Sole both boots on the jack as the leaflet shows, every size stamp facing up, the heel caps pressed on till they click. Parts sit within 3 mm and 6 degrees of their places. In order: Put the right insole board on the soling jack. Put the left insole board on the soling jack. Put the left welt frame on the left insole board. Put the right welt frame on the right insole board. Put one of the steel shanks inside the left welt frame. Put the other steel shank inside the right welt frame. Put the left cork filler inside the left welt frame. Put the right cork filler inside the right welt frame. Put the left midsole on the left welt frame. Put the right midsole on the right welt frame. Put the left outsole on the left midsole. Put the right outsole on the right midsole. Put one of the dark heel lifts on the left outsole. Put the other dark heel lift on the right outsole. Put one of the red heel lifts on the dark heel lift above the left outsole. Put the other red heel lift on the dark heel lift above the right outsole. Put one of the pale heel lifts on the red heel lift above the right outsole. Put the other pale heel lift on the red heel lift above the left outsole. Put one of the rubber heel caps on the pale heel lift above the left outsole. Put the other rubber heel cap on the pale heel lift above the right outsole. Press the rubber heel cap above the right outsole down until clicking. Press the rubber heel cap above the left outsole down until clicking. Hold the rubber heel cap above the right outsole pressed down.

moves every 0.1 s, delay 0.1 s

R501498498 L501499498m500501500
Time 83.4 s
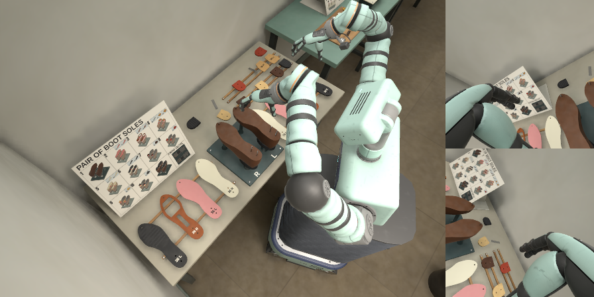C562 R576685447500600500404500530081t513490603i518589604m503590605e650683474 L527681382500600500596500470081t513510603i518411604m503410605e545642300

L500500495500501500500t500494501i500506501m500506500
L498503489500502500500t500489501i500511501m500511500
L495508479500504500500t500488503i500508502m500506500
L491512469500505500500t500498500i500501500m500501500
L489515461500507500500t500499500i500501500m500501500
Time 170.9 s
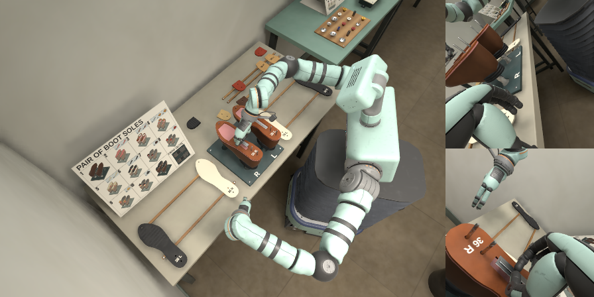C562 R517741387501600500433501426000t515530591i516544592m506537554e568718466 L519768323500600500478500403063t513499605i518423605m503423605e578734272

R501506500498502499500
R500505500499501499500
R501505501499500499500
R502504501
hold
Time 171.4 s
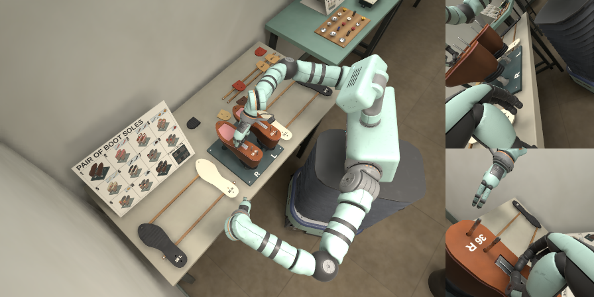C562 R516745387503600497431500427000t515530591i516544592m506537554e568721466 L519768323500600500478500403063t513499605i518423605m503423605e578734272

hold
Rt500504498i500497498
Rt500501499i500499499
Rt500499500i500501500
Rt500498500
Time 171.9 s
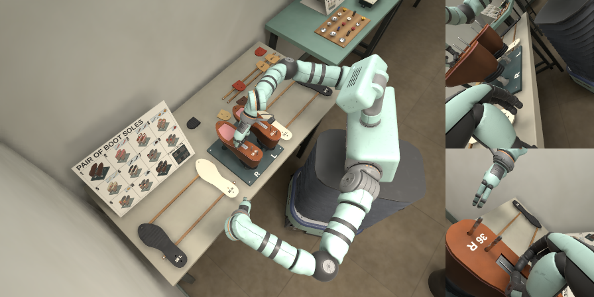C562 R516745387503600497431500427000t515530591i516544592m506537554e568721466 L519768323500600500478500403063t513499605i518423605m503423605e578734272

Rt500497500i500503500
Rt500497500i500503500
Rt500494500i499508500m500500501
Ri499507500m500499504
Rt500497500m500499506
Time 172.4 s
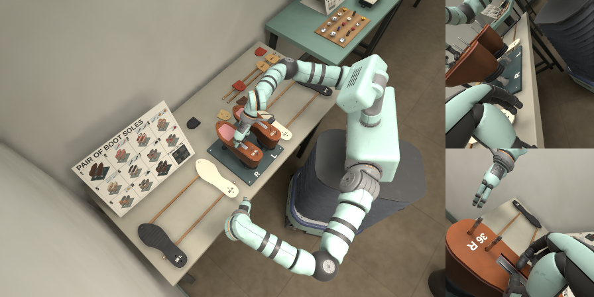C562 R516745387503600497431500427006t515525591i516550592m506537554e568721466 L519768323500600500478500403063t513499605i518423605m503423605e578734272

Rt499500500m500499506
R501498501t499502500i499501500m500500504
R501492501t500502500
R501486501t500502500m500500501
R501483501m500500501
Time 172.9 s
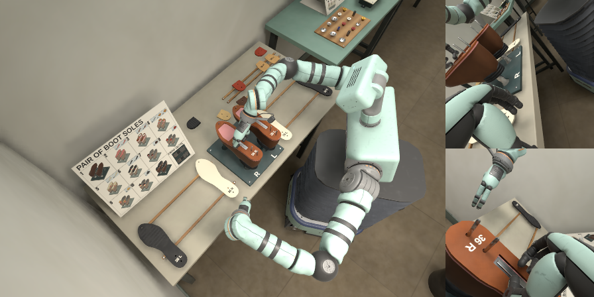C562 R516743387503600497431500427008t514525591i515553592m506536561e568720466 L519768323500600500478500403063t513499605i518423605m503423605e578734272

R501484501
R501490501
hold
hold
R502497501 L502497501
R503490500e502494496 L502490500e499496502
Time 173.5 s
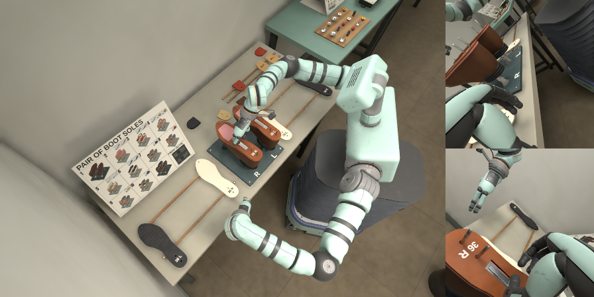C562 R516739387503600497431500427007t515525591i515553592m506536562e568717465 L519768323500600500478500403063t513499605i518423605m503423605e578734272

R504481500500500501500e506485494 L503481500500500501500e500487503
R504474500e509478492 L503474500e501481504
R504473501e509478491 L503473500e499480506
R501476501e508480490 L502476501e498481507
R499482501e508484490 L500482501e498484507
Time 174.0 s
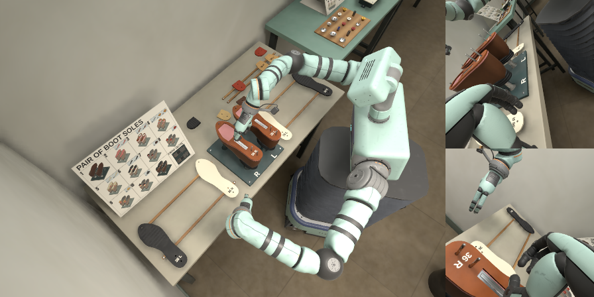C562 R517728387502600497432500427007t515525591i515553592m506536562e572707463 L520758322499600500478500403063t513499605i518423605m503423605e579725273

R498491501e507490491 L499490501e498488507
R499499502500500499500e503499493 L500498501
hold
R500500501
L500496501500500500500
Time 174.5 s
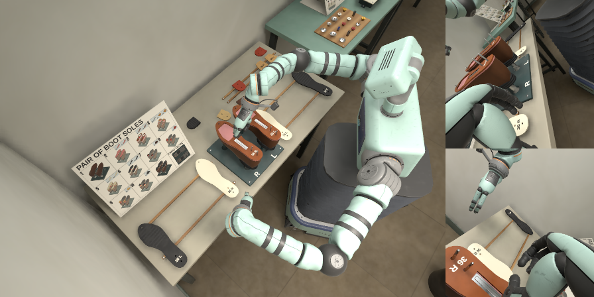C562 R516724387504600497432501427007t514525591i515553592m506536562e575703460 L520754323500600500478500403063t513499605i518423605m503423605e579720275

hold
R504497502t500496500i500504500
R505499508t499490500i499509500
R506502516t498486501i498514500
R510506527t498485504i498517505
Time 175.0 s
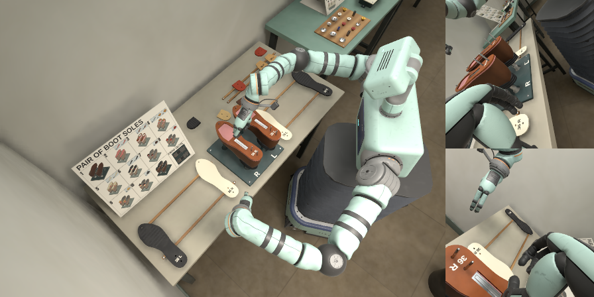C562 R517725389503600497432500427016t514519591i514559592m506536562e575704464 L519754322500600500478500403063t513499605i518423605m503423605e579719275

R513509537500499500500t499484509i499514508
R516509544500498500500i500508507 L502498501
R518510548500497500500i500505505
R518511549500497500500i500503502
R517511548500497500500
